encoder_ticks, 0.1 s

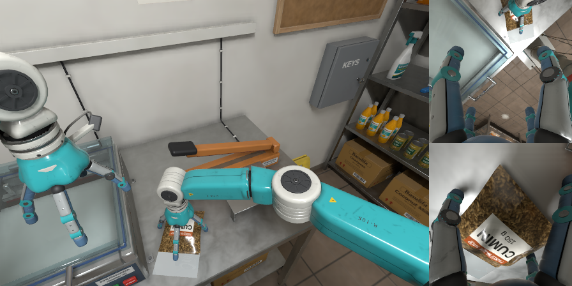R joints 90 1 -83 42 -87 79 -4, 517 55 9, 0 0 -100, -48 -87 0, 126, tips 0 -73 123, 96 0 108, 0 74 123, -96 0 108. L joints 114 61 -77 88 -62 105 -35, 449 219 345, 0 0 -100, 0 -100 0, 126, tips 0 73 123, 73 0 123, 0 -73 123, -73 0 123. Torso joints 426. Camera 157 98 654, 70 -31 -65, -42 -91 -2
3074,2063,1106,2521,1055,2950,2002,126,0,-73,123,96,0,108,0,74,123,-96,0,108,3344,2744,1175,3052,1345,3239,1652,126,0,73,123,73,0,123,0,-73,123,-73,0,123,426

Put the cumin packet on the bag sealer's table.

3074,2059,1106,2513,1057,2954,1999,126,0,-73,123,97,0,108,0,72,123,-97,0,108,3344,2743,1175,3048,1344,3240,1650,126,0,73,123,73,0,123,0,-73,123,-73,0,123,426
